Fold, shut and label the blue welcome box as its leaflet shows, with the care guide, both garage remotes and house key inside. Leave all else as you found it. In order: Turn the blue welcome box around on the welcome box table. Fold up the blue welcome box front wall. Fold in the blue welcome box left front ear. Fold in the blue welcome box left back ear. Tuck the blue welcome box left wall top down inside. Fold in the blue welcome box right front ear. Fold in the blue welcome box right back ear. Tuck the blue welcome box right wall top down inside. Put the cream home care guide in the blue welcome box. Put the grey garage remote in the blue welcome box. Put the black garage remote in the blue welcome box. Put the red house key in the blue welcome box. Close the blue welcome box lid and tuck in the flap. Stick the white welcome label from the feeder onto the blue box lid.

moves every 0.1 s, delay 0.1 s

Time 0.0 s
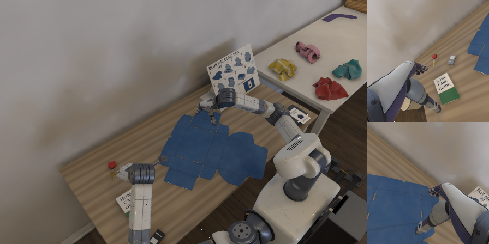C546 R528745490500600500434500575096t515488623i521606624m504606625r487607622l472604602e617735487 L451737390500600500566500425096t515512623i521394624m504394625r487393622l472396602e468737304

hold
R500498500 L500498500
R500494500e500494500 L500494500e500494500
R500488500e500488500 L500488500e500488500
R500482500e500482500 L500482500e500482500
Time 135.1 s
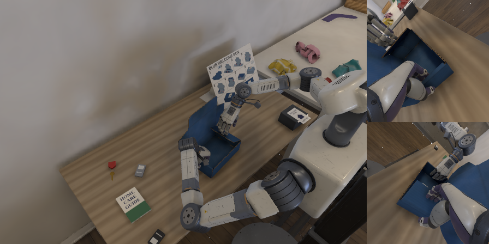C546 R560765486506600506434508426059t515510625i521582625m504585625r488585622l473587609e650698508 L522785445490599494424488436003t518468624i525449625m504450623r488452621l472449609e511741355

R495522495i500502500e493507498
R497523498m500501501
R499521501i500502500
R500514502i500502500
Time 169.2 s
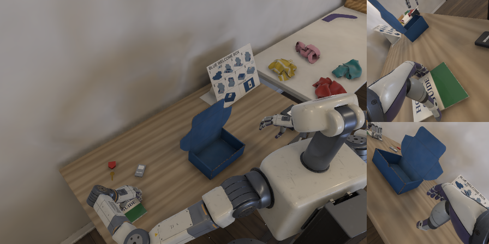C546 R612761480468594514414465536080t515500624i522594626m504594626r487595621l473592608e714690433 L439791393504600505422506437096t515523615i521409626m504409625r488404622l472396603e467722321

L499506499502500496500t500496503i500503501m500501501l500499499
Lt500500501i500499500m500499500r500499499
Lt500502499i500497500m500498501r500498499l500498499
Lm500499500r500499499l500497498
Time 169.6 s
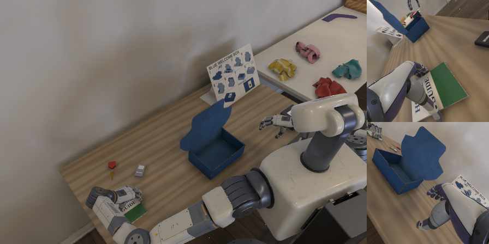C546 R611761480468594514413466536080t515500624i522594626m504594626r487595621l473592608e714690433 L439792393507600506423509437096t515527615i521407626m504407625r488403622l471395602e467723322

Lt500496501i500504499m500503500r500501500
Lt500496502i500506500m500505500l501502501
L501501500t500495503i500506500m500506500r500502500l500502501
Lt500492504i500505500m500506500l500502501
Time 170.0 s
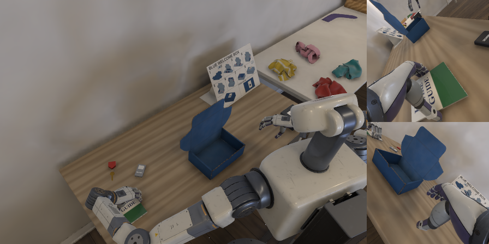C546 R611761480468594514413466536080t515500624i522594626m504594626r487595621l473592608e714690433 L439792392507600506423510437096t515525615i521408626m504408625r488404622l473398603e467723322

L500500500t500491504i500506500m500506500r500502500l499502501
Lt500491504i500507500r500502500l499502501
L501499500t500491504i500509501m500507500r500502500l499502501
L501497500t500490504m500508500r500502500l500502501
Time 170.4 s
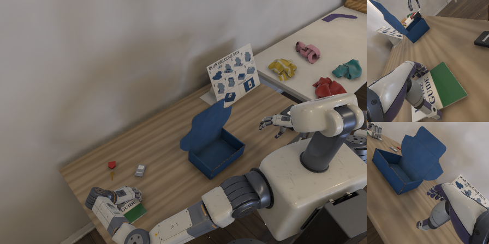C546 R611761480468594514413466536080t515500624i522594626m504594626r487595621l473592608e714690433 L439791392507600506423510438096t515523616i521407625m504407625r488406622l472404606e467723322

L500494500t500490504i500510501r500503500l500502501
L500492500t499489504i500512500m500510499
L500493500
Lt498488504i499514500m500511499r500503500l500501500
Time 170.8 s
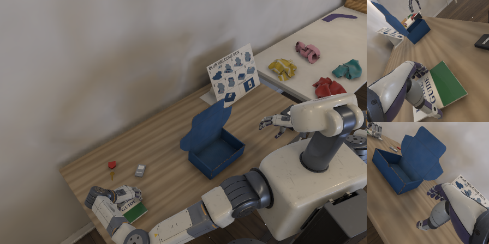C546 R611761480468594514413466536080t515500624i522594626m504594626r487595621l473592608e714690433 L439789392508599506423510438096t516522617i521407625m504407625r488407621l472406607e467721321

hold
Lt497486505i500515501r500504500
Li500516501m500512499l500506502
L501493501500499500500t496485505i500517501
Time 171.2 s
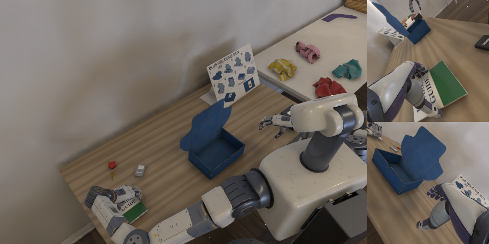C546 R611761480468594514413466536080t515500624i522594626m504594626r487595621l473592608e714690433 L439789392508599506423510438096t517521618i521406625m504407625r488407621l473408608e467721321

L504478502500497500500e496484488
L512468504500492500500e498479477
L525472507499485500500t495486503i500518500m501514499r500505501l500501500e507487468
L535480510498478500500e514494464
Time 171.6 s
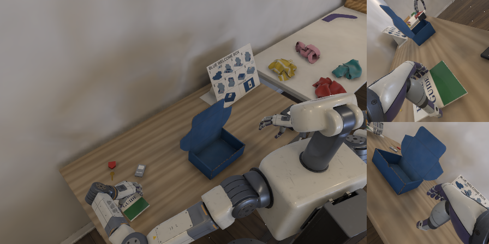C546 R611761480468594514413466536080t515500624i522594626m504594626r487595621l473592608e714690433 L444779394507600507430510429096t516521619i521406625m504406625r488407621l473413609e467715313

L542485512498473501500t494487503
L545486514498470501500r500504500
L545487514499470500500
L542487514499472500500t496487503m500513499
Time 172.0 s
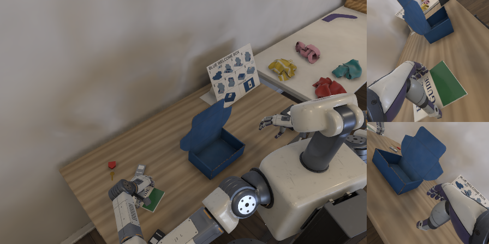C546 R611761480468594514413465536080t515500624i522594626m504594626r487595621l473592608e714690433 L462773400503600505465506407096t514521619i521407625m505407626r488407622l473414609e473712299

L540489514499475500500e501488491
L540490516499476500500t496488503
L541490517499476500500
L542490521499475500500
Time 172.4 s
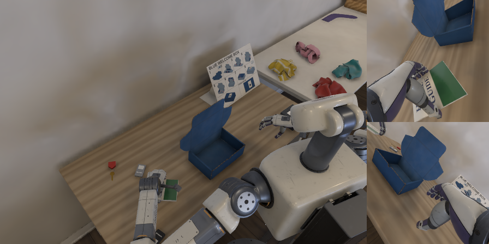C546 R611761480468594513413466536080t515500624i522594626m504594626r487595621l473592608e714690433 L479769406501600504499504400096t514521619i521407625m504407626r488407621l473413609e474712298

L544491524499475500500t496489502e508549529
L543492529500477500500e513561543
L544493534500480501500e521567557
L543494537500483501500e527563566
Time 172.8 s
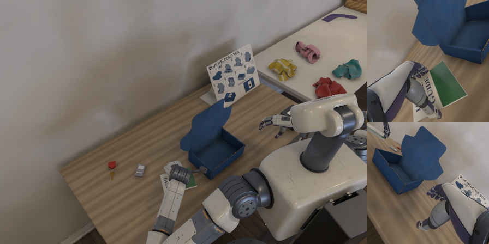C546 R611761480468594514413466536080t515500624i522594626m504594626r487595621l473592608e714690433 L495766415499600503529503404096t514522618i521407625m504407626r488407621l473413609e477728308

L542496539500486501500t498489503
L540498540501489500500
L539499542501491500500
L537500541501492501500
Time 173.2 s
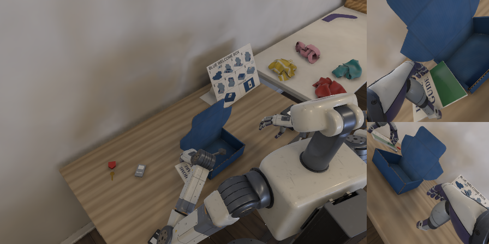C546 R611761480468594514413466536080t515500624i522594626m504594626r487595621l473592608e714690433 L514765434498600504548505412096t514522618i521407625m504407626r488408621l473413609e494754343

L538499541501492501500
L539499541501492501500
L538500541501491500500t499489503i499518501r500504501e536504552
L537502541501491500500
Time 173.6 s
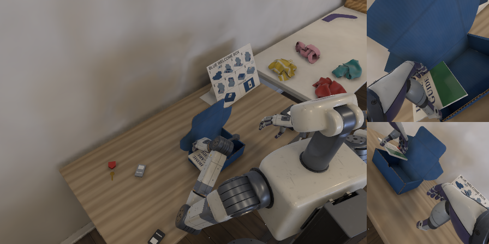C546 R611761480468594514413466536080t515500624i522594626m504594626r487595621l473592608e714690433 L530765451496600505559506419096t514522618i521407625m504407626r488408622l473413609e510759366

L535505539501492501500
L527518529501494501500
L516532516
L506540505500499499500
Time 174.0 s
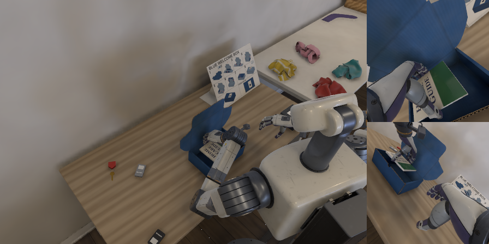C546 R612761481468594513413466536080t515500624i522594626m504594626r487595621l473592608e714690433 L542772464494600505566507425096t516522618i521408626m504408626r488408622l473413609e521759376

L501540501e500505486
L499535499e497504487
L499530499e498503490
L500522499
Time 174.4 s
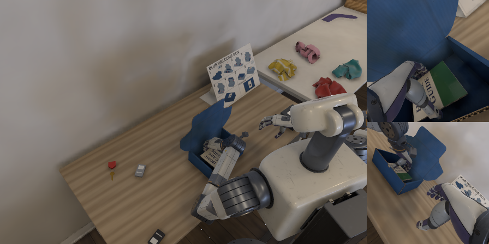C546 R611761480468594514413466536080t515500624i522594626m504594626r487595621l473592608e714690433 L542787464495600505566507425096t516522618i521408626m504408626r488408622l473413609e522761372

L500514500t496489503r501502500
L499506500
hold
hold
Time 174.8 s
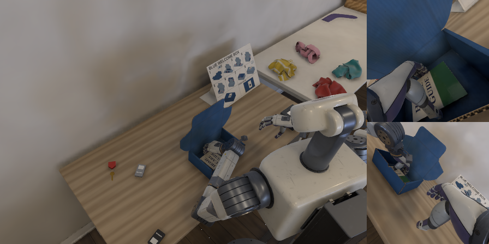C546 R611761480468594514413466536080t515500624i522594626m504594626r487595621l473592608e714690433 L542791464495600505566507425096t515522618i521408626m504408626r488408622l473413609e522761371

hold
L501500498t498492503i500510500m500507499r500502500
L502500497t500499500i500502500m500501500r500501500
L503495497t500502499i500498500m500498500r500498500l500499500
L503487497t500503497i500496500m500496500r500496500l500497500
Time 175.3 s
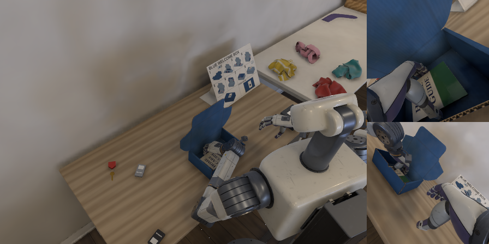C546 R611761480468594514413466536080t515500624i522594626m504594626r487595621l473592608e714690433 L542790463495600505566507425096t516524617i521406626m504407626r488407622l473413609e522761370

L504473497t501506495i500494500m500488500r500488500l500491497
L503461496t500505496i500483495m500481496r500483496l500482491
L503452494t498503497i500485495r499484496l500484492e499494515
L499450491500499500500t498500500
